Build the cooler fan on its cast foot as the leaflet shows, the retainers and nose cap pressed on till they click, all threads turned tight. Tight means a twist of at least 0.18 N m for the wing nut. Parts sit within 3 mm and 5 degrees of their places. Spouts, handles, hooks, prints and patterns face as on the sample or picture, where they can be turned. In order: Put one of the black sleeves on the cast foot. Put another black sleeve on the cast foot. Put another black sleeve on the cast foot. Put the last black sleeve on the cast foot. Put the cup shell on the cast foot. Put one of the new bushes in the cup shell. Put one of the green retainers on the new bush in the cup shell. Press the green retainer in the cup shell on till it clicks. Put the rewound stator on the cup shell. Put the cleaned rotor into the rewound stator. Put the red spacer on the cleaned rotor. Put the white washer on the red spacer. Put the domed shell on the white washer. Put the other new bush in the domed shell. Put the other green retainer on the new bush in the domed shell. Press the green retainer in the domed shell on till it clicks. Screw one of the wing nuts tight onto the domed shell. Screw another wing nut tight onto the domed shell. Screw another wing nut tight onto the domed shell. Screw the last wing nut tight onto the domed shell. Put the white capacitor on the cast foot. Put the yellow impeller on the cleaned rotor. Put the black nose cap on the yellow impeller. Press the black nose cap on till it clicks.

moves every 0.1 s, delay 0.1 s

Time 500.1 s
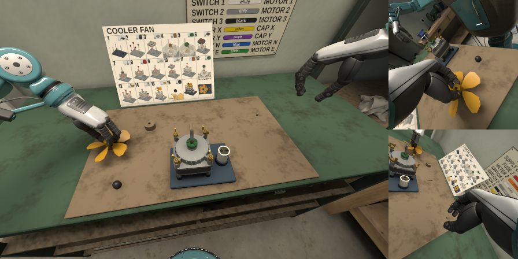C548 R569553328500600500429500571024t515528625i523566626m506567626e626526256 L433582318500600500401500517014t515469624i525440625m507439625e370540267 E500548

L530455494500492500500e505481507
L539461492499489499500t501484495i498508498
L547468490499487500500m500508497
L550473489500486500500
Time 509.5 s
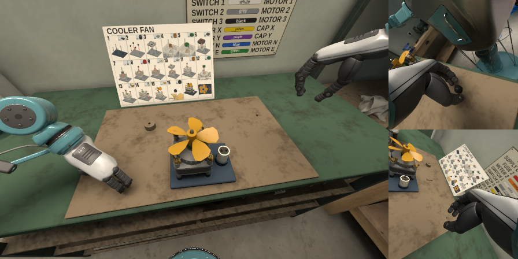C548 R569553328500600500429500571024t515528625i523566626m506567626e626526256 L444597290501600500406501534033t515477624i524429626m506430625e366545258 E500548

hold
Lt500495500i500506500m500505500
L500500500
Li500507500m500505500
Lt500496500i500507500m500505500
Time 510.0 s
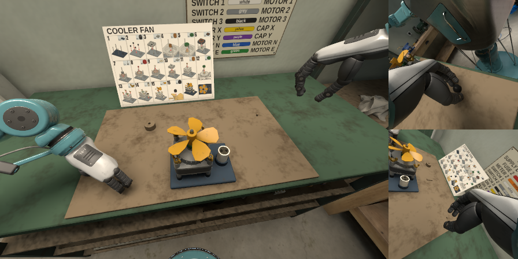C548 R569553328500600500429500571024t515528625i523566626m506567626e626526256 L444597290501600500406501534025t515473624i524434626m506434625e366545258 E500548

Lt500496500i500507500m500505500
Li500507499m500505500
Lt500496500i500507499m500505500
Lt500501500i499502500m500506500
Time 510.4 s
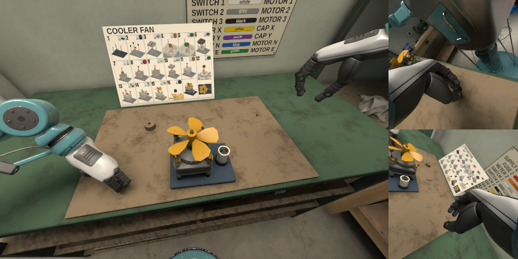C548 R569553328500600500429500571024t515528625i523566626m506567626e626526256 L444597290501600500406501534016t515471624i524441626m506439626e366545258 E500548

Lt500496499i499502499m500501499
Lt501491498i499503499m500502498
Lm500501498
hold
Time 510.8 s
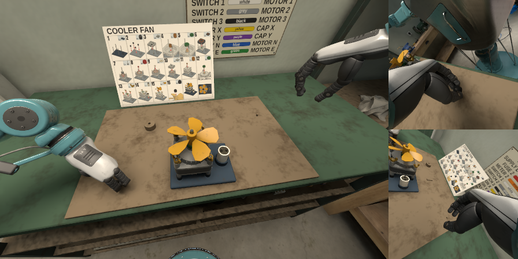C548 R569553328500600500429500571024t515528625i523566626m506567626e626526256 L444597290501600500406501534015t515470624i524442626m506440625e366545258 E500548

Li499505498m500504499
hold
Lt500492498
hold
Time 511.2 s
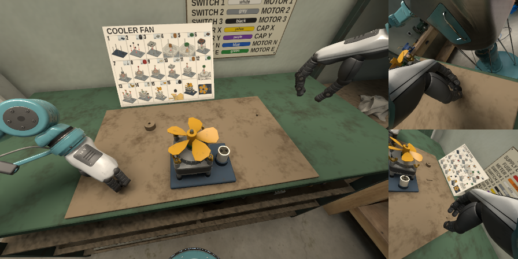C548 R569553328500600500429500571024t515528625i523566626m506567626e626526256 L444597290501600500406501534014t515470625i524442625m507440625e366545258 E500548

hold
L500492500t501491498
L500482500
L500468500t501490497i499505499
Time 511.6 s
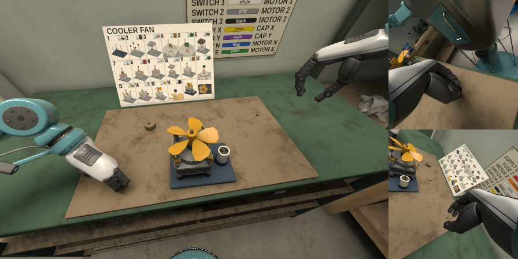C548 R569553328500600500429500571024t515528625i523566626m506567626e626526256 L444595290501600500406501534014t515470625i524442625m507440626e366544258 E500548

L500457500m499504498
L501450501e503484506
L505448501t501489497i498506498m500505498e505481510
L514449504m500505498e511480520
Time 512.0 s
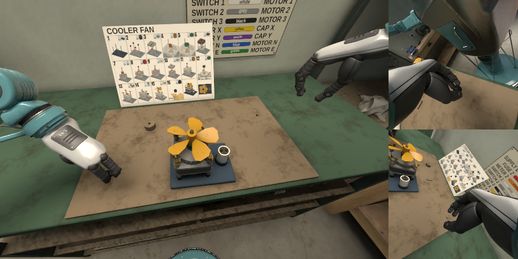C548 R569553328500600500429500571024t515528625i523566626m506567626e626526256 L444576290501600501406500534013t515470624i524442626m506440625e367538260 E500548

L524454507499499500500e516479528
L536466510499498500500
L546478513500498500500
L551487515500498500500
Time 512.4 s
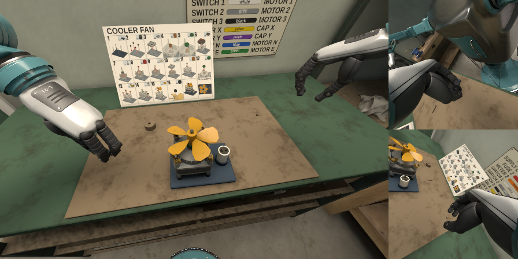C548 R569553328500600500429500571024t515528625i523566626m506567626e626526256 L456560293500600500406500533013t515470624i524442626m506440625e376530274 E500548

L552492515500497500500
L553494515500497499500e538487534
L553495515500497499500e540486530
L549495515501497499500e540486525
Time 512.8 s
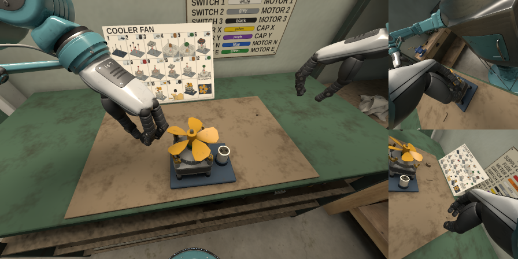C548 R569553328500600500429500571024t515528625i523566626m506567626e626526256 L478556299500600499404500530013t515470624i524442626m506440625e392524289 E500548

L543496513e536490520
L532497510501498499500e528494514
L521498507e519494508
L510499503e508497503
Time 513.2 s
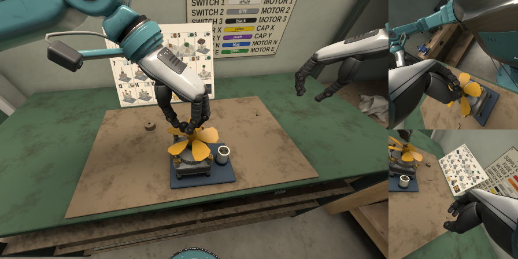C548 R569553328500600500429500571024t515528625i523566626m506567626e625526257 L494555304500600500404500527013t515470624i524442626m506440625e404521295 E500548

L503500501
hold
hold
hold
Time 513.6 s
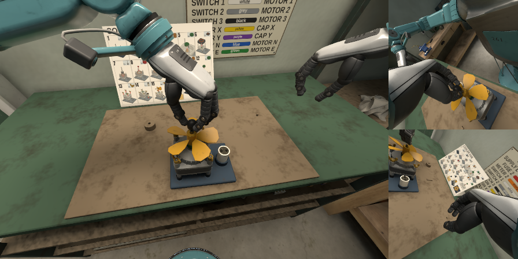C548 R569553328500600500429500571024t515528625i523566626m506567626e626526256 L495554304501600500404501526013t515470624i524442626m506440625e405520296 E500548

L499504500
L499506500
L499507500
L500507500
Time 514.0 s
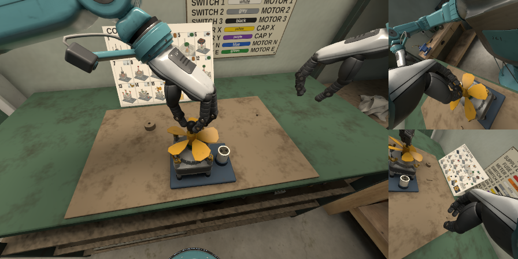C548 R569553328500600500429500571024t515528625i523566626m506567626e626526256 L495556304501600500404501526013t515470624i524442626m506440625e405521296 E500548

L500507500
L500506500
hold
hold
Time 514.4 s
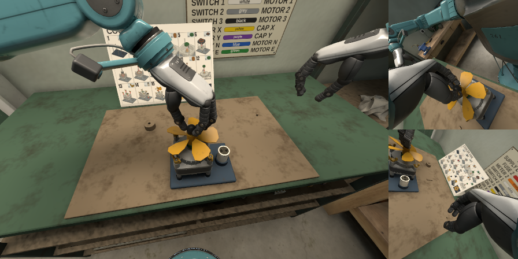C548 R569553328500600500429500571024t515528625i523566626m506567626e626526256 L495558304501600500404501526013t515470624i524442626m506441625e404522296 E500548

Lt501485495i499508497m500507497
L500500500t502483495
Lt500494499i499503499m500502499
Lt500501500i499499500m500499500
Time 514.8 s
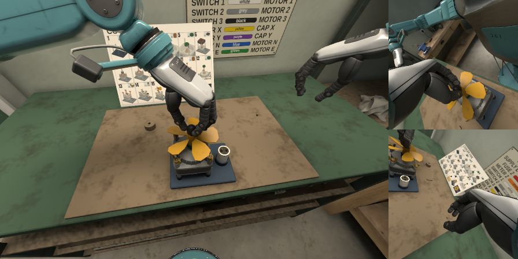C548 R569553328500600500429500571024t515528625i523566626m506567626e626526256 L495558304501600500404501526013t515469624i524443626m507441625e404522296 E500548

Lt500502500i499498500m500498500
Lt500502500i500498500m500498500
Lt500502500i500497500m500497500
Lt500505500i500493500m500494500
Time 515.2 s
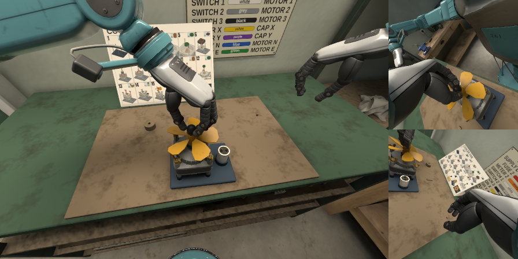C548 R569553328500600500429500571024t515528625i523566626m506567626e626526256 L495558304501600500404501526018t515472624i524440626m507438625e404522296 E500548

Lt500504500i500492500
Lt500501500i500495500
hold
hold
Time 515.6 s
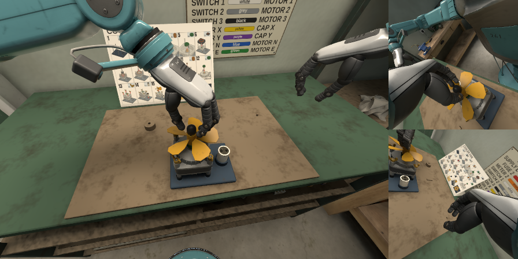C548 R569553328500600500429500571024t515528625i523566626m506567626e626526256 L495558304501600500404501526027t515475624i524433626m507433625e404522296 E500548

hold
L499495500
L499491501500500501500t500499500
L499489501
L499491500
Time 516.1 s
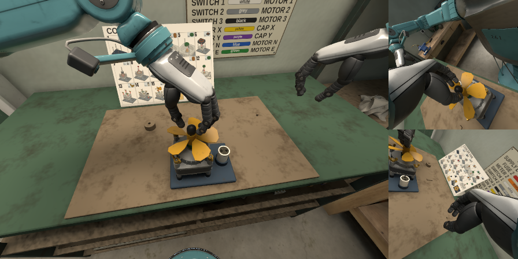C548 R569553328500600500429500571024t515528625i523566626m506567626e626526256 L495555305500600500404500526026t515474624i524433626m507433625e405521296 E500548

L499495500
hold
hold
Lt500497500i500504500m500503500
Lt500495500i500506500m500505500
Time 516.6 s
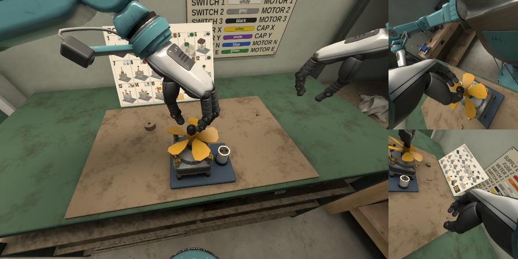C548 R569553328500600500429500571024t515528625i523566626m506567626e626526256 L494554304500600500404500526025t515473624i524433626m507433625e405521296 E500548

Lt500495500i500506500m500505500
Lt500495500i500507500m500505500
Lt500496500i500506500m500505500
Lt500496500m500505500
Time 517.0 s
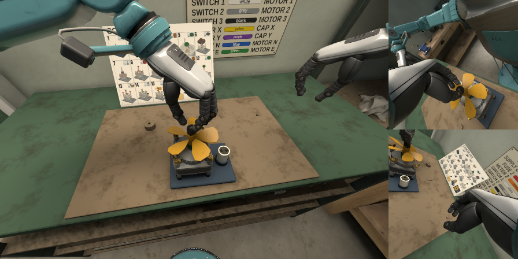C548 R569553328500600500429500571024t515528625i523566626m506567626e626526256 L494554304500600500404500526012t515467624i524442626m507440625e405521296 E500548

Lt500496500m500504500
Lt500496499i500503499m500502499
Lt501487495i499507497m499506497
L500503500t500498499i500501499m500501499
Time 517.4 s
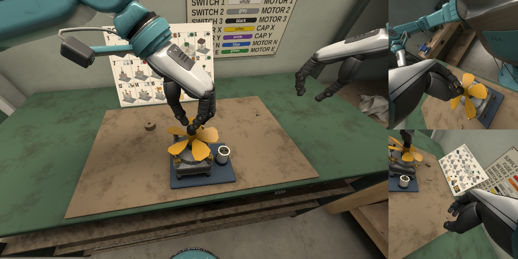C548 R569553328500600500429500571024t515528625i523566626m506567626e626526256 L494554304500600500404500526000t515461623i524447625m506445624e405521296 E500548

L500507500t501493498i499503499m500504499
L500509500t501494498i499503499m500503499
L500510500t502486494i498507497m499506498
L499513501t502488495m500504499
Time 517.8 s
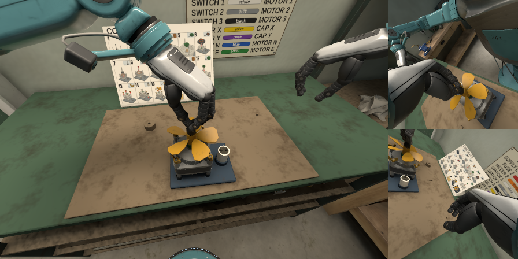C548 R569553328500600500429500571024t515528625i523566626m506567626e626526257 L495555305501600501403501526000t515458622i523449624m506448622e405522296 E500548

L499516501t501493498i500503499m500502500
Lt501499500i500501500m500498502
Lt500501501i500500501m500497503
L499515501m500497502
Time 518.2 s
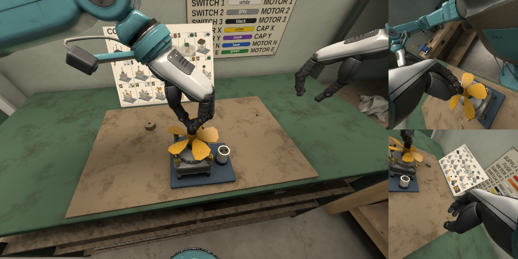C548 R569553328500600500429500571024t515528625i523566626m506567626e626526257 L495556305501600501403501526000t515458622i523448624m506450622e404522296 E500548

L499515501
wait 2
L499511501
L499507501e501499500
L499504501e500497499
L499501501
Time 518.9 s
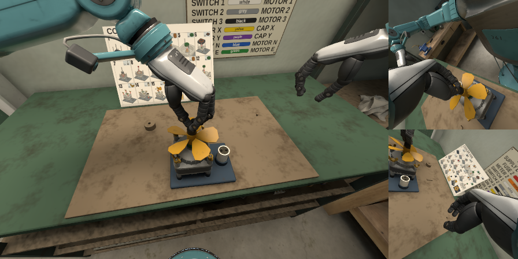C548 R569553328500600500429500571024t515528625i523566626m506567626e626526257 L495556305500600500403500526000t515458623i523449625m506450622e405521296 E500548

L499499501t500502500i501497500m501494502
L500498500t500508501i501492500m501490502
L500498500t500512501i501489500m500488502
hold
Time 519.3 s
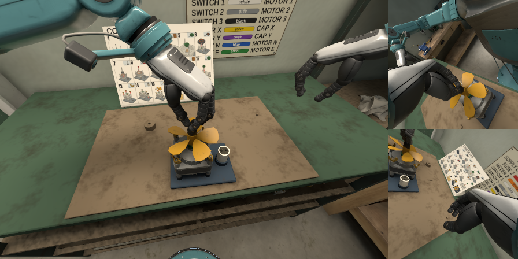C548 R569553328500600500429500571024t515528625i523566626m506567626e626526256 L495555305500600500404500526005t515463623i524443625m507442624e405521296 E500548

Lt500506501
hold
hold
L499493500
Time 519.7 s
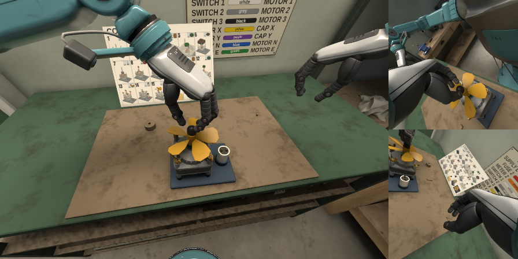C548 R569553328500600500429500571024t515528625i523566626m506567626e626526256 L494555305500600500404500526020t515471625i524436625m506436625e405521296 E500548

L495486502500499500500t500502500i500497501m500497501
L482486506500496500500t500508500i500491501m500492501
L467491511500493500500t500512500i500488500m500488500
L456496515500492500500e469502482
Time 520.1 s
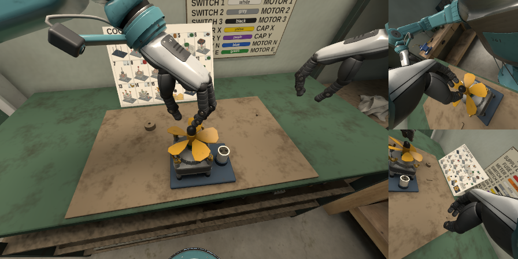C548 R569553328500600500429500571024t515528625i523566626m506567626e625526256 L489550306500600500403500523030t515475625i524431626m506431626e399520293 E500548

L452498517500491500500
L451498518500490501500
L451498517500490501500
L450498517500491500500
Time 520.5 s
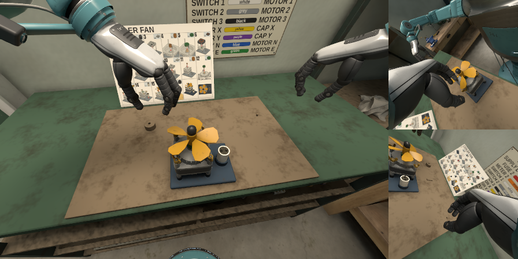C548 R569553328500600500429500571024t515528625i523566626m506567626e626526256 L470549313500600500400500510045t515483625i524424625m506423625e386523284 E500548

L451498517500491500500e477507479
L455499516500491501500e482503481
L461499514500492501500e486503484
L471498511500494500500e491504490
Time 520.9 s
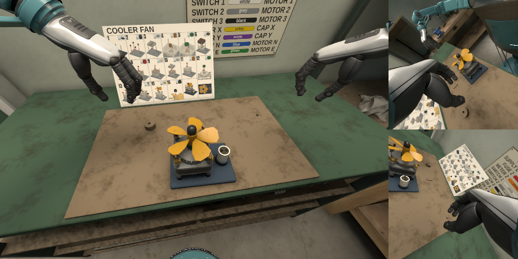C548 R569553328500600500429500571024t515528625i523566626m506567626e626526256 L450548320500600500400500496045t515483625i524424625m506423625e378525276 E500548

L480499507500496500500e494502493
L491500504
L497500501
hold
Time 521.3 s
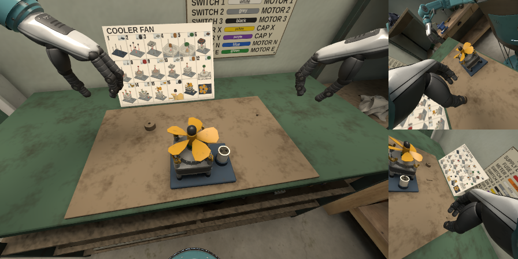C548 R569553328500600500429500571024t515528625i523566626m506567626e626526256 L443548323500600500400500492045t515483625i524424625m506423625e376526274 E500548

hold
hold
hold
hold
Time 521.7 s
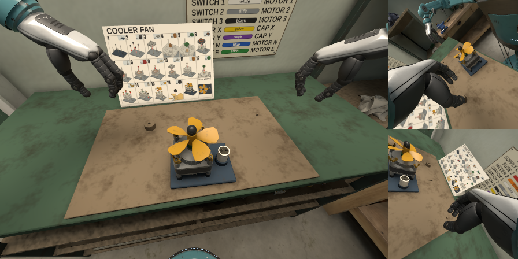C548 R569553328500600500429500571024t515528625i523566626m506567626e626526256 L443548323500600500400500492045t515483625i524424625m506423625e376526274 E500548

hold
hold
hold
hold
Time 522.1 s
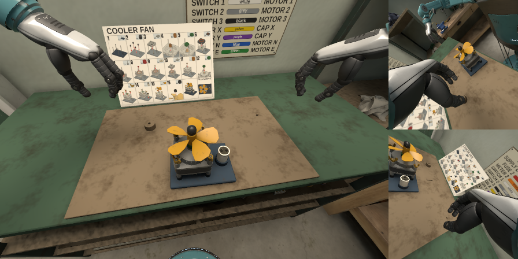C548 R569553328500600500429500571024t515528625i523566626m506567626e626526256 L443548323500600500400500492045t515483625i524424625m506423625e376526274 E500548

done
